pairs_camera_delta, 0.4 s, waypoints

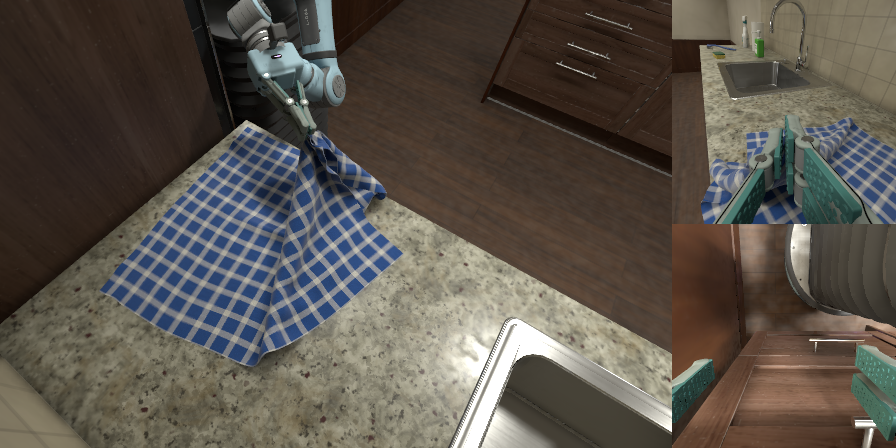R -571 -443 1191, -3 53 85, 82 49 -28, 120. L -51 -164 617, 44 87 -20, -87 36 -35, 2. Camera 1527, 3 -53 -85

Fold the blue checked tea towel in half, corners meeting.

R: position x=+0 y=+0 z=+0 | L: position x=-57 y=+16 z=+57 rotation rx=+6.9 ry=-4.0 rz=+14.7 grip=-2
